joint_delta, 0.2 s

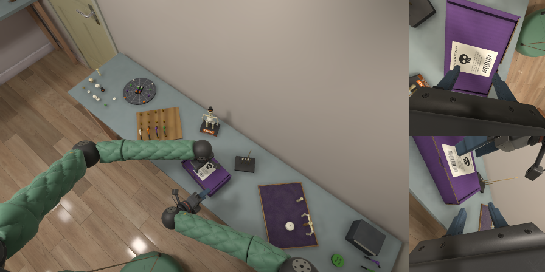R joints 68 21 -119 114 2 -100 33, 637 9 158, 85 -16 -50, 49 -10 87, 50. L joints 43 31 -62 95 51 -92 -48, 750 114 125, 0 1 -100, -98 18 0, 73. Torso joints 930. Base. Camera 442 -145 1266, 35 28 -89, 62 -79 0

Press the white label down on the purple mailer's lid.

R512536491535492502500540 L515527518520527480487526 B500500500
